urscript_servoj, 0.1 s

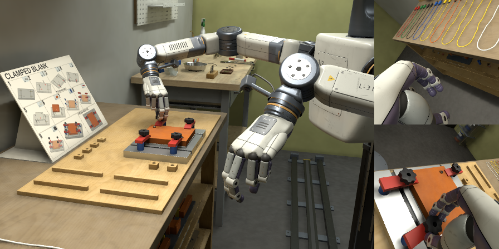R joints 100 57 -112 68 139 -83 -97, 548 -368 87, -1 3 -100, -17 98 3, 25, tips 15 27 124, 25 68 125, 6 67 125, -10 43 56, -22 42 51. L joints 89 81 -79 120 58 -84 71, 505 413 166, 4 0 -100, -85 -53 -4, 32, tips 15 -23 124, 23 -70 126, 6 -70 125, -10 -40 66, -22 -39 59. Torso joints 667. Base. Camera 752 1081 494, -20 -94 -29, -98 20 3
servoj([1.7373, 0.9992, -1.9468, 1.1796, 2.4266, -1.4514, -1.6988]) # right
rq_move(189) # right
set_thumb([0.015, 0.027, 0.124]) # right
set_index([0.025, 0.068, 0.125]) # right
set_middle([0.006, 0.067, 0.125]) # right
set_ring([-0.010, 0.043, 0.056]) # right
set_little([-0.022, 0.042, 0.051]) # right
servoj([1.5474, 1.4078, -1.3808, 2.0974, 1.0130, -1.4735, 1.2420]) # left
rq_move(170) # left
set_thumb([0.015, -0.023, 0.124]) # left
set_index([0.023, -0.070, 0.126]) # left
set_middle([0.006, -0.070, 0.125]) # left
set_ring([-0.010, -0.040, 0.066]) # left
set_little([-0.022, -0.039, 0.059]) # left
set_torso([0.667])
set_base([0.000, 0.000, 0.0000])

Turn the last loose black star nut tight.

servoj([1.8191, 1.1872, -2.0022, 1.4606, 2.3246, -1.0565, -1.2026]) # right
rq_move(229) # right
set_thumb([0.019, 0.056, 0.114]) # right
set_index([0.022, 0.052, 0.121]) # right
set_middle([0.006, 0.052, 0.119]) # right
set_ring([-0.011, 0.043, 0.056]) # right
set_little([-0.021, 0.041, 0.051]) # right
servoj([1.5446, 1.4077, -1.3830, 2.0978, 1.0093, -1.4709, 1.2440]) # left
rq_move(171) # left
set_little([-0.021, -0.040, 0.059]) # left
set_torso([0.668])
